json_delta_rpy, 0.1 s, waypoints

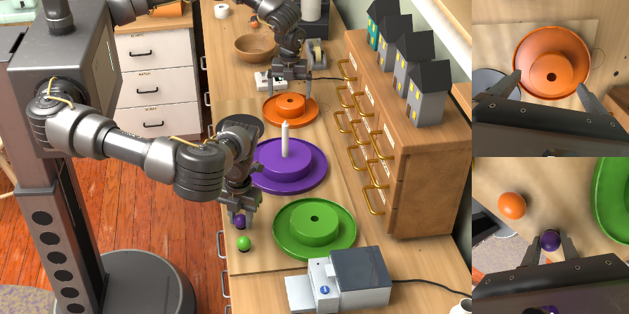R 487 -233 888, 0 0 -100, 91 -42 0, 37. L 655 280 944, 0 0 -100, 98 -18 0, 110. Base. Camera 529 -1305 2020, -3 76 -65, 100 -1 -5

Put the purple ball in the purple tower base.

{"right": {"position": {"x": 0.9, "y": 0.6, "z": 10.5}, "rotation": {"roll": -0.4, "pitch": 0.1, "yaw": -0.5}, "grip": 0.30}, "left": {"position": {"x": 0.8, "y": -0.3, "z": 0.4}}, "base": {"forward": -0.5, "left": 0.0, "turn_left": 0.0}}
